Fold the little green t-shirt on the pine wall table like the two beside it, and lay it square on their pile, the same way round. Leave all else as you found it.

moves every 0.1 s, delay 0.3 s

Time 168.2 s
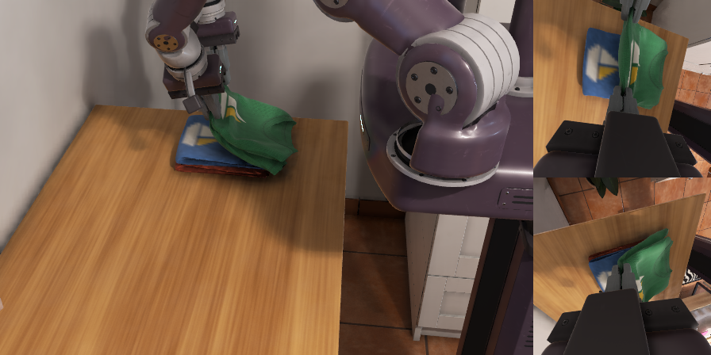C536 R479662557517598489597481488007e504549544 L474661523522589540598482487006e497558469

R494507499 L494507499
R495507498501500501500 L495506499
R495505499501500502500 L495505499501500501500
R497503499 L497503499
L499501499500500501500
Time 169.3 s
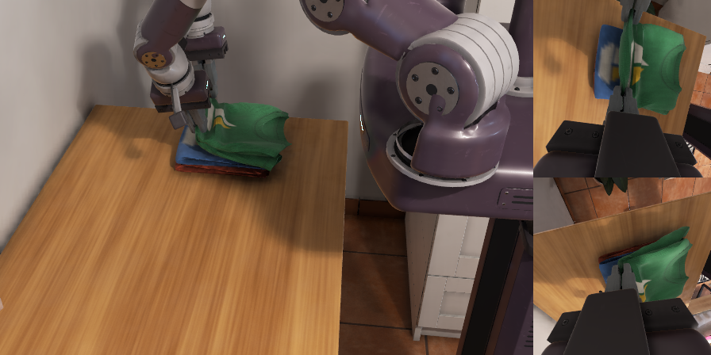C536 R473668556515598489598484488007e501555544 L469667523519590540598484487006e494564470

R498502498500500499500 L499502499
R497503498500500498500 L497503498500500498500
R496504498500500497500 L496504498
R495504498499500497500 L495505498500500497500
R496505498499500497500 L495505498500500497500
R495505498500500497500 L495505498499500497500
R495506498500500497500 L495505499500500496500
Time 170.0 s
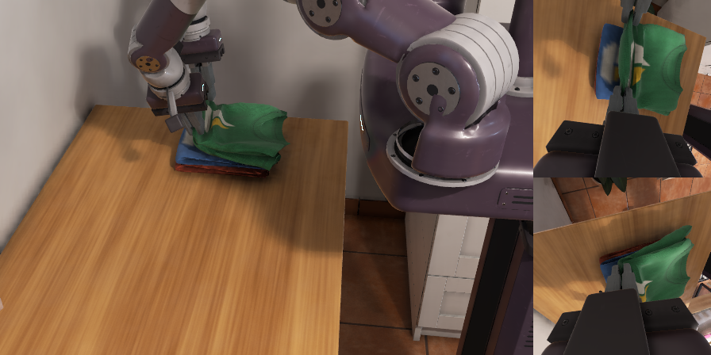C536 R471670556518598489597481488007e498559544 L467669523522589540598481488006e492569469

R496506498500501497500 L496506499500500496500
R496506498500500497500 L496506498500500496500
R497505498500500496500 L496505499500500497500
R498505499500500497500 L497505498500500497500
R498504499500500498500 L498503498500500497500
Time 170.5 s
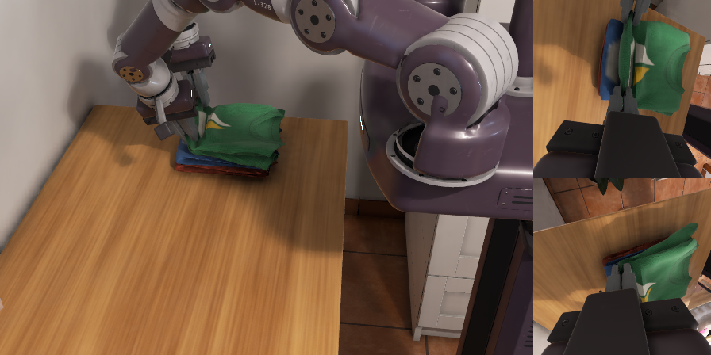C536 R469673556524596488596474487007e495566544 L464672523529588539596474488006e490578468

R499504498499500498500 L499502499
hold
hold
hold
R500502499501500503500 L500498499499500501500
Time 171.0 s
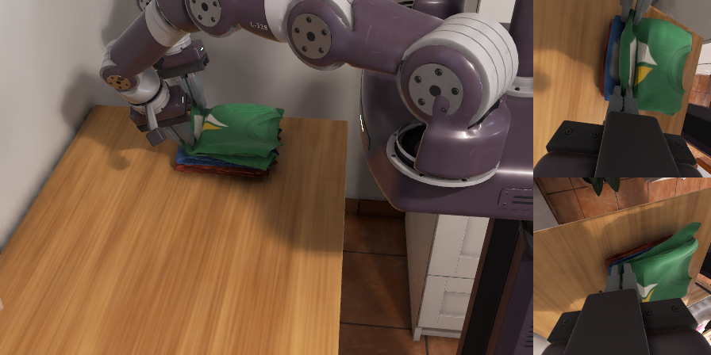C536 R467675556530594487594468488008e493571544 L463674523533586539594469488006e488583468

R499502499501501504500 L499498499499500502500
R499501499501501504500 L498498500500500503500
R498500499501500504503 L499498499500500503505
R498500499501500505500 L499497499500500504500
R498500499501500505503 L498497500501500504503
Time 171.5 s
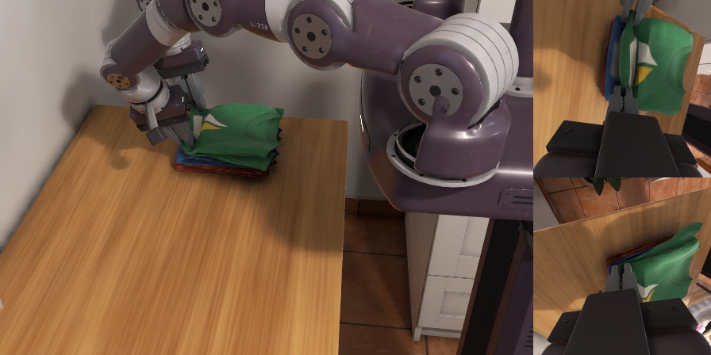C536 R467675556527595487595471487008e494569544 L462674523531587538595471488006e489582468

R498499499501500505500 L498498499501500504500
R498498499501500505505 L499498499501500505505
R498498500501500505500 L499498499500500505500
R499498500500500505505 L498498499500500505505
R498498500500500505500 L497498500501500505500
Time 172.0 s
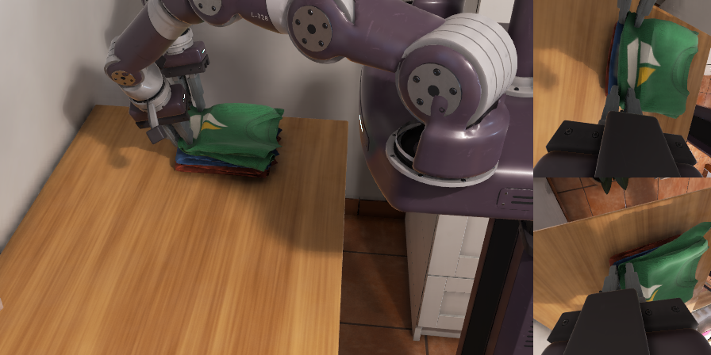C536 R465675556520597489597479487020e495566543 L461673523525589539597478488019e490578468

R498498499501500504505 L498499499501500504505
R498498499501500504500 L499498499500500503500
R498497499 L499497499500500503500
R499496500500500503500 L500496499500500503500
R499494500 L499494500501500503500
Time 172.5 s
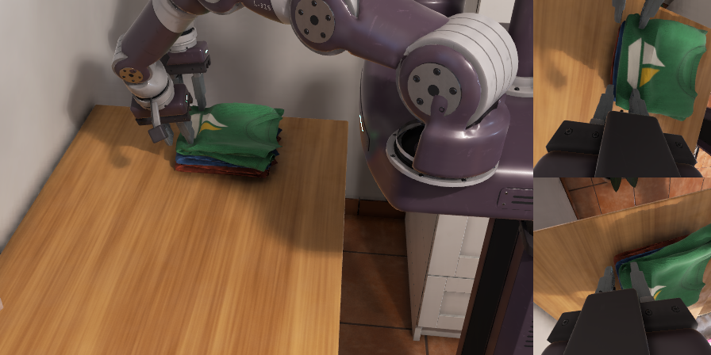C536 R464675556512599490598487487030e496564544 L459673523518590540598486488029e490575468

R499492499501500502500 L500492500
R499490499501500502500 L500491499500500502500
R500489499500500502500 L499489499
R500488499 L500488499500500501500
R500487499500500501500 L500488499500500501500
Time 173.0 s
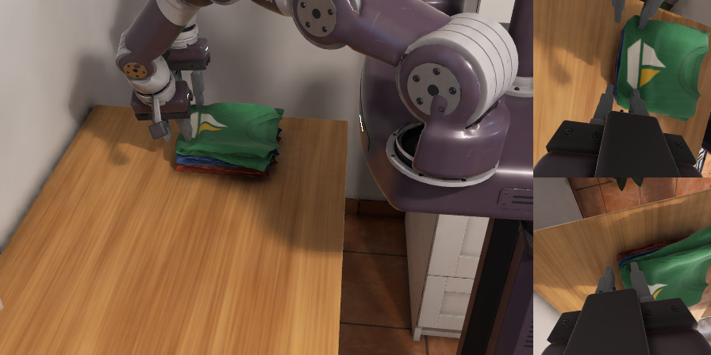C536 R463673556507599491599491487030e497560543 L459671523514590541599490488029e491571469

R500487499 L500488499
R501492499 L501492499
L501496499
hold
hold
